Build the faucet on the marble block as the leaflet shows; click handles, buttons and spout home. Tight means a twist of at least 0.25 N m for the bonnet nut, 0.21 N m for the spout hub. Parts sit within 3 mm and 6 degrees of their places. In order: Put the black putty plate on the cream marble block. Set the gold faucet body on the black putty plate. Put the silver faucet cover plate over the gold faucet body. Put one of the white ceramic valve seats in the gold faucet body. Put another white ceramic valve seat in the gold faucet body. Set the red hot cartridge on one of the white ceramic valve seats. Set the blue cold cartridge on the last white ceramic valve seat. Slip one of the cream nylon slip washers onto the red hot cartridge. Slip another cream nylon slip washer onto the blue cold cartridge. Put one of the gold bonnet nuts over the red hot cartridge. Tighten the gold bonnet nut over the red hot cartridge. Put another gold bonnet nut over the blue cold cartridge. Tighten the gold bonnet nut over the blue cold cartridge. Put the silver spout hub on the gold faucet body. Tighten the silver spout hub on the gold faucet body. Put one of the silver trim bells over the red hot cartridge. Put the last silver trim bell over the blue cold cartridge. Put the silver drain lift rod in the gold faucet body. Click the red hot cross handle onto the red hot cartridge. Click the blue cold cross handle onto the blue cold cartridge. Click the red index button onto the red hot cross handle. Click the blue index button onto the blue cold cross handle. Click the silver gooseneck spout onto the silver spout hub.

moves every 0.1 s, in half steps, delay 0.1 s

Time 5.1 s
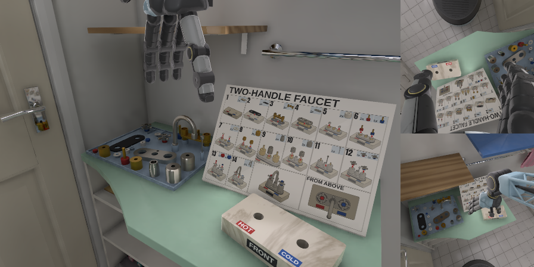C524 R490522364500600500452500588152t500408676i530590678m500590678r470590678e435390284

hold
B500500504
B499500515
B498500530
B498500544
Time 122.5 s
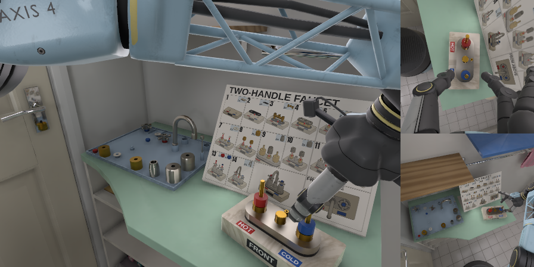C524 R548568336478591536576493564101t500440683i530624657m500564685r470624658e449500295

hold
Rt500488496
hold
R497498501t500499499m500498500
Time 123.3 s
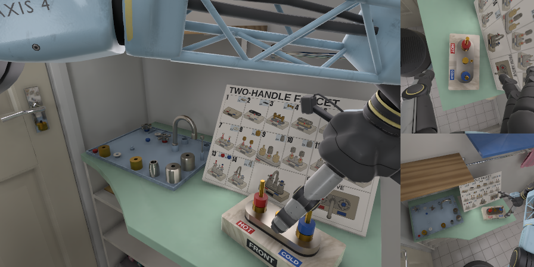C524 R546566338479591535577493564144t500415676i530624657m500582678r470624658e446499295

R461496534t500509500m500490500
R453500539496502499500t500508500m500490500
R447504544494502498500t500506500m500490500
R442506548494502498500t500506500m500489500
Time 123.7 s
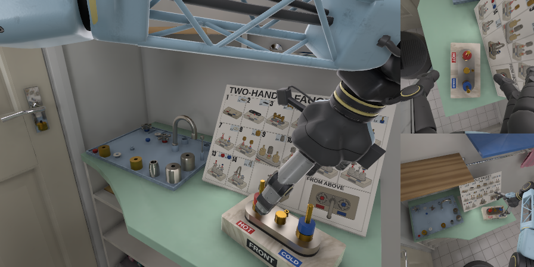C524 R537565345480592533578494563121t500425676i530624657m500569678r470624658e438495296

R443506551494504498500t500507500m500489500
R444506549494504498500t500508500m500489500
R441506550494502498500t500508500m500489500
R442508548494502498500t500509499m500489499
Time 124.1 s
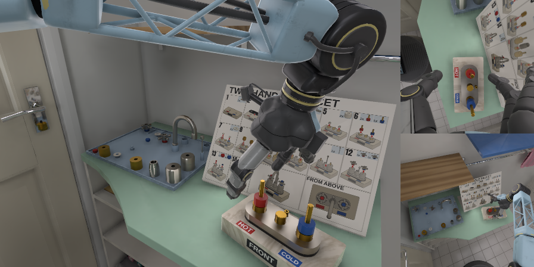C524 R526567354482594530579496561102t500432676i530624657m500557678r470624658e431492296

R442508548494504498500t500509499m500488494
R444508549494504498500t500509500m500488489
R442508548494502498500t500509500m500489485
R443510551494502498500t500509500m500491488
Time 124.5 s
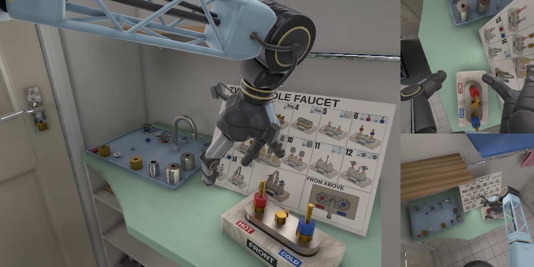C524 R512569366485595525581497559074t500443676i530624657m500540670r470624658e421490295

R442510548494502498500t500509497m500491493
R443508551496504499500t500510492m500490498
R442508548496504499500t500511487m500494499
R444508549495502496500t500511485m500495500
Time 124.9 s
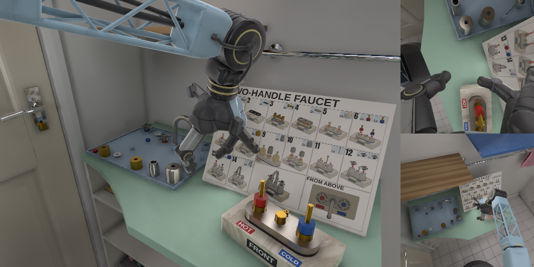C524 R500571377486597522582499557050t500455671i530624657m500528660r470624658e416489295

R442510548495502496500t500510489
R441512550496504499500t500509494
R444510549496504499500t500507499
R444510549494502498500t500506501
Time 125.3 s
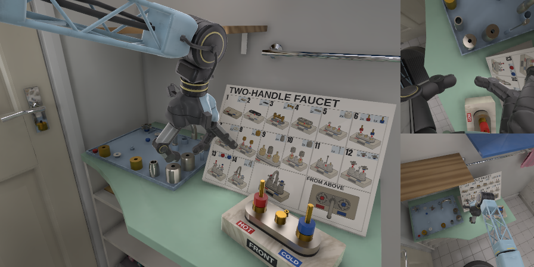C524 R489574386489598519583499555035t500467657i530624657m500525660r470624658e413488296

R441510550494502498500t500496502m500498499
R444510549496504499500t500503500m500500499
R442510548496504499500
R442510548495502496500m500501500
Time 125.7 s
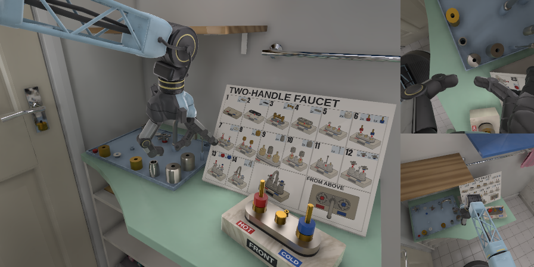C524 R475576398491598515585500553031t500470658i530624657m500524660r470624658e411489299

R443510551495502496500
R444510549496502499500
R444512549496504499500
R442512548495504496500
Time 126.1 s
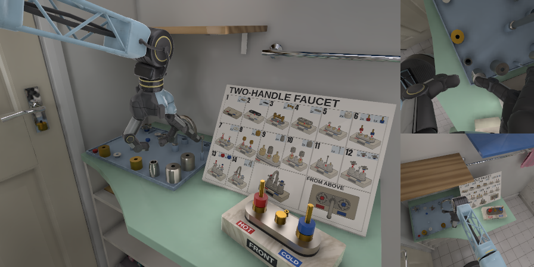C524 R462578409493599511586500551028t500473658i530624657m500524660r470624658e409490304

R441512550495502496500
R442510548496502499500
R444510549496504499500
R442512548496504499500
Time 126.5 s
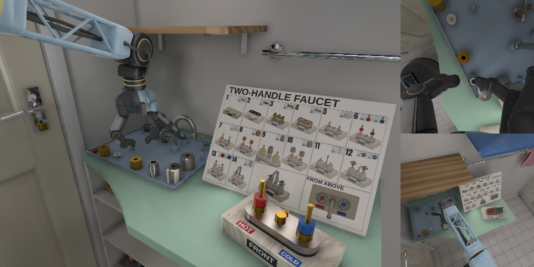C524 R450581419496600507587500549028t500473658i530624657m500524660r470624658e408492311

R442514548497504497500
R444514547495502496500
R444514547494502498500
R447516546496504499500
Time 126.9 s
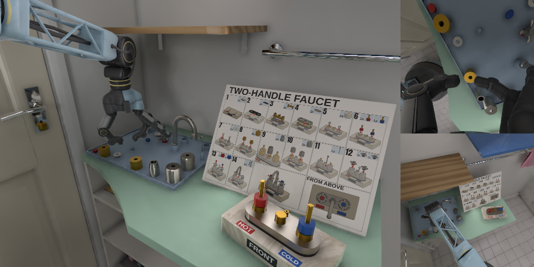C524 R437584430498600503589500546028t500473658i530624657m500524660r470624658e406495320

R453514539499502497500
R460516533497502497500
R468516527
R476520522
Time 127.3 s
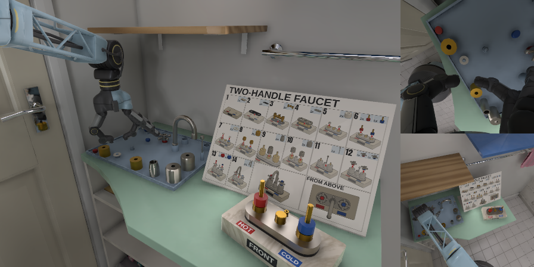C524 R428587438500600501590500544028t500473658i530624657m500524660r470624658e404498327

R485518512500500500500
R491516508
hold
hold
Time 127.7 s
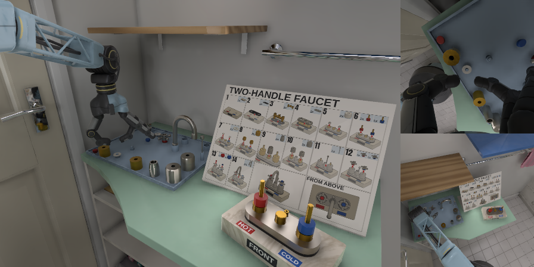C524 R425591440500600500590500544028t500473658i530624657m500524660r470624658e403499329

hold
hold
hold
R501512498
R501524496499502502500
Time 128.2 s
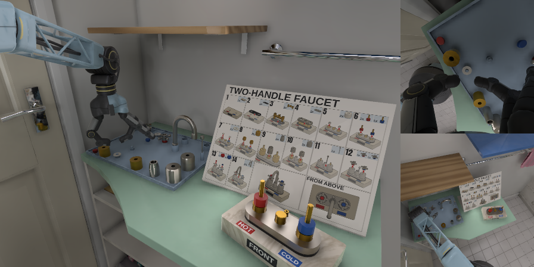C524 R425591440500600501590500544028t500473658i530624657m500524660r470624658e404499329

R501536498
R501542498500500500500
R500536500
R501524498
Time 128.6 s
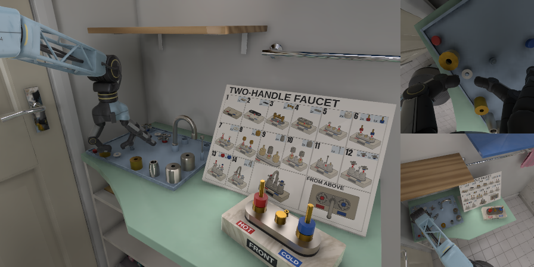C524 R425599440499600500590500544028t500473658i530624657m500524660r470624658e404500331

R500514500
R500508500
R500504500
hold
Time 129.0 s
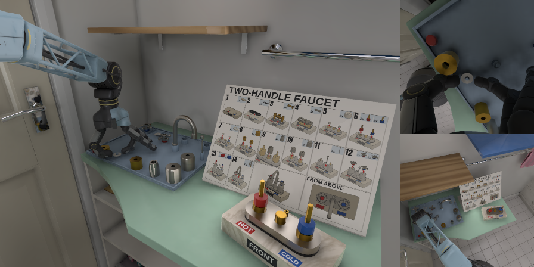C524 R425602440500600500590500544028t500473658i530624657m500524660r470624658e404500332

Rm500499500
Rt500504500m500496500
hold
Rt500504500m500496501
Rt500504500m500496501
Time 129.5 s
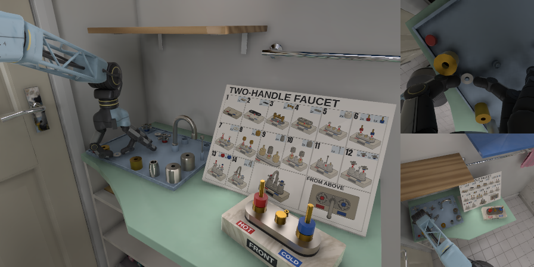C524 R425602440500600500590500544022t500476658i530624657m500521660r470624658e404500332

Rm500495500
Rt500500499m500498500
Rt500500499i500499501m500497498r500500499
Rt500501498i500493506m500496497r500496503
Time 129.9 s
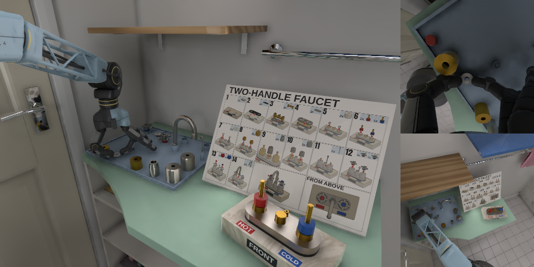C524 R425602440500600500590500544018t500477658i530624657m500519661r470624658e404500332

Rr500493506
Rt500503499i500492506m500496499r500494505
Rt500502500i500492506r500496503
Ri500492506r500497502
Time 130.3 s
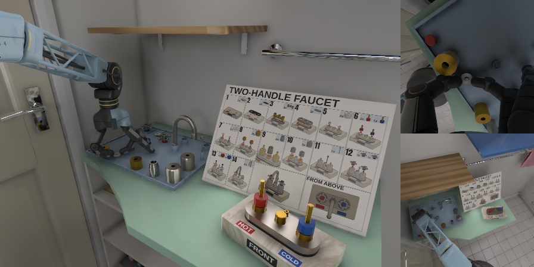C524 R425602440500600500590500544016t500478657i530616663m500517659r470615665e404500332

R500498500i500492505m500496499r500497502
R500482500t500502499i500492505r500497502
R503466497t500503499i500492505m500495498r500496502
R513458487i500493504
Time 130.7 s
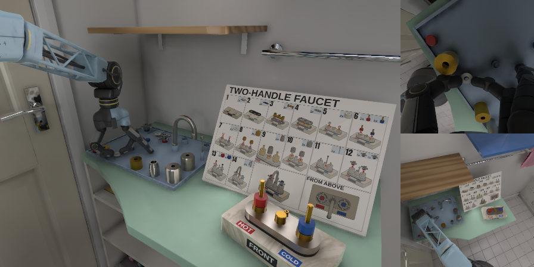C524 R425601440500600500590500544016t500478657i530608669m500517660r470611668e404500331

R527462477r500496502
R545464460r500494503
R560466446
R571466437501500498500i500499501r500494503
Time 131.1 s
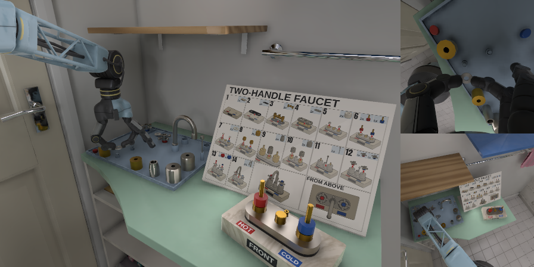C524 R432591434500600501590500544016t500478658i530601673m500517660r470604672e406496323

R575468434
R577470433
R578474431
R578476431
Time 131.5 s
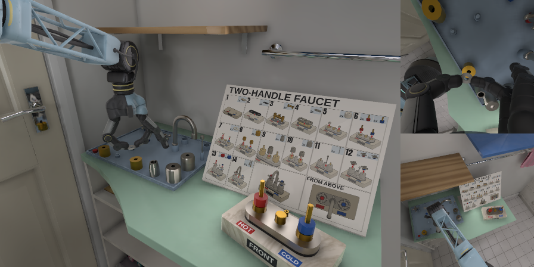C524 R449585419500600501590499544016t500478658i530600674m500517660r470600674e408492312

R578476431
R579478434
R579478434
R579480434
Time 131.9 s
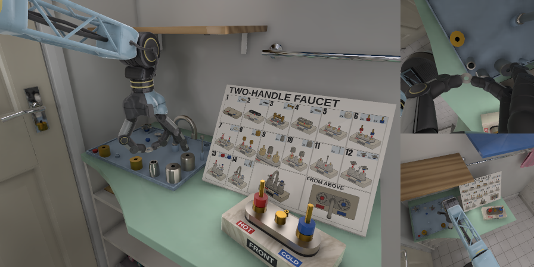C524 R466580404500600501590499544016t500478658i530600674m500517660r470600674e409490305

R581480434500500500500
R580482436
R583482435
R583482435
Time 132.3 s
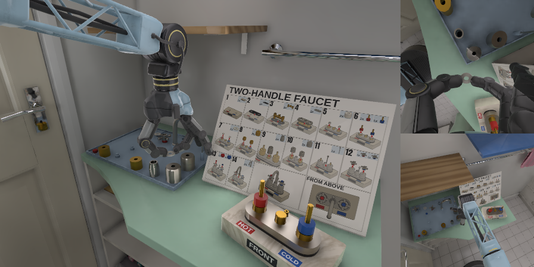C524 R483576390500600502590499544016t500478658i530600674m500517660r470600674e412489300

R584482437
R583482439498498499500
R583484439
R586486438
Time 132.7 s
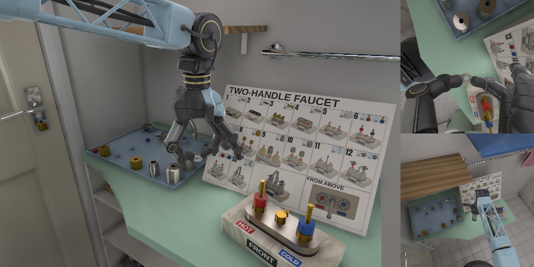C524 R499572378500600501590500545016t500478658i530600674m500517660r470600674e416489299

R585486440
R583486441
R577490446
R566494453
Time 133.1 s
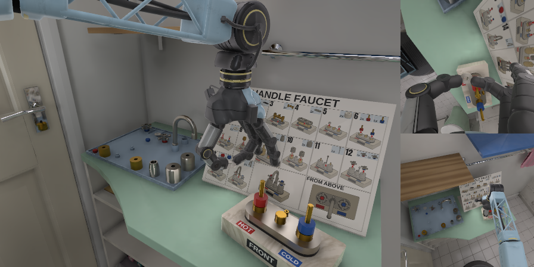C524 R517569365500600501589500545016t500478658i530600674m500517660r470600674e423491300

R553498461498500499500
R539506473
R524512485
R511508493
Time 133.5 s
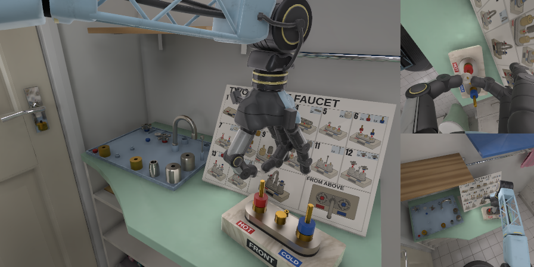C524 R530569356499600501589500545016t500478658i530600674m500517660r470600674e429494302

hold
hold
hold
Rm500496499
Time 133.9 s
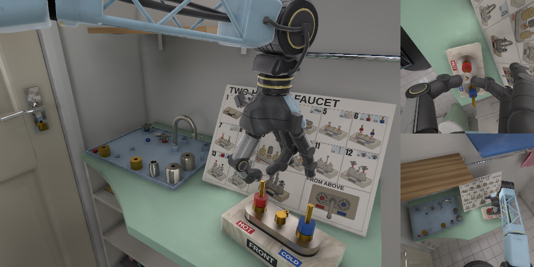C524 R531570356500600500589500545016t500478658i530600674m500517660r470600674e429494302

R500500500
hold
hold
R500502500
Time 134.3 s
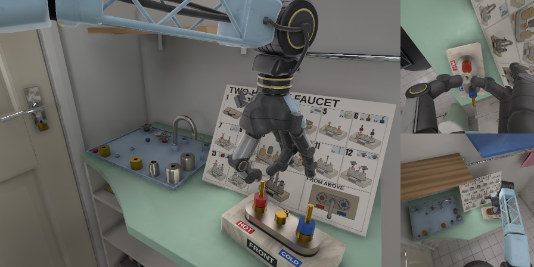C524 R531570356500600500589500545015t500478658i530600674m500517660r470600674e429494302

hold
R502506501498500499500
R502508501
R499512502
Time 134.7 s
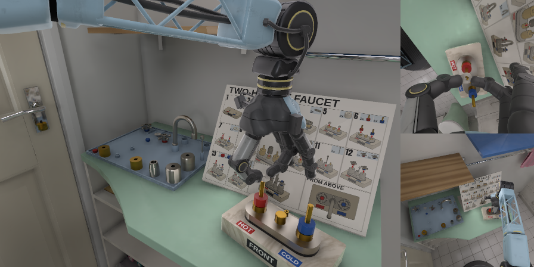C524 R531571356500600500589500545015t500478658i530600674m500517660r470600674e430494302

R498510499
R500510500
R500512500
R500512500
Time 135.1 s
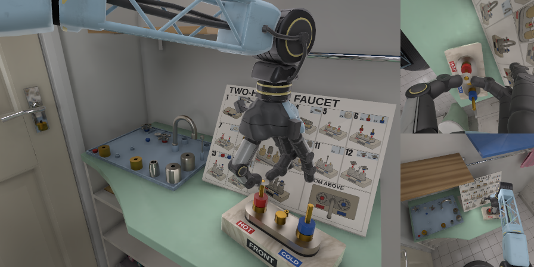C524 R531573356500600500589500545015t500478658i530600674m500517660r470600674e430494302

R500510500
R500510500
R500512500
R500512500
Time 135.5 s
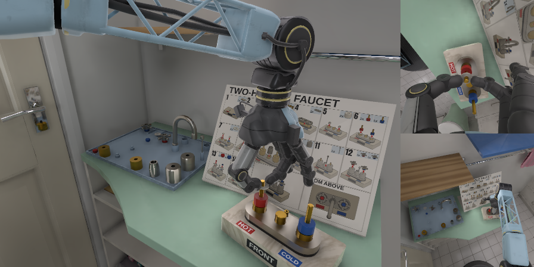C524 R531576356500600500589500545015t500478658i530600674m500517660r470600674e430494303

R500510500
R500510500
R498510499
R498512499
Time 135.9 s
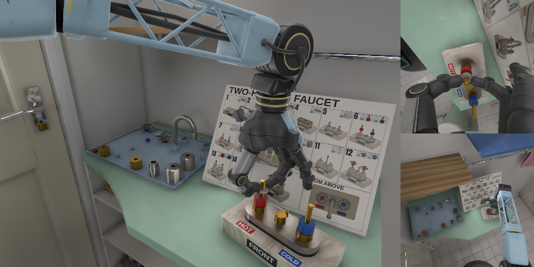C524 R531579356500600500589500545015t500478658i530600674m500517660r470600674e430494303

R500510500
R502512501
R500512500
R498512499
